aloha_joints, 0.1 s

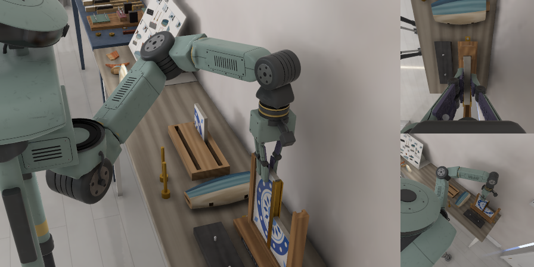R joints -45 115 70 106 59 101 21, 629 -114 226, -1 0 -100, 100 1 -1, 11. Torso joints 603. Base. Camera 209 -955 916, 25 80 -54, 95 -30 0
[-0.781, 2.013, 1.214, 1.849, 1.030, 1.761, 0.363, 0.10, 0.603, 0.000, 0.000, 0.000]

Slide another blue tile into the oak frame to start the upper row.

[-0.781, 2.011, 1.215, 1.851, 1.031, 1.760, 0.362, 0.23, 0.603, 0.000, 0.000, 0.000]
